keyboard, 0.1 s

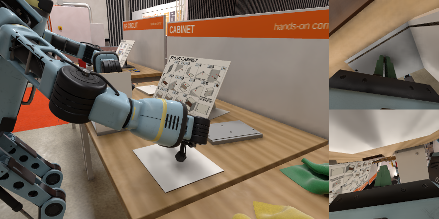R 0 315 697, -42 35 84, -89 0 -45, 0. L -223 341 892, 0 100 1, -29 1 -96, 6. Base. Camera 1139, 0 33 94, 100 -1 0

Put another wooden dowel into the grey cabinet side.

L> z15
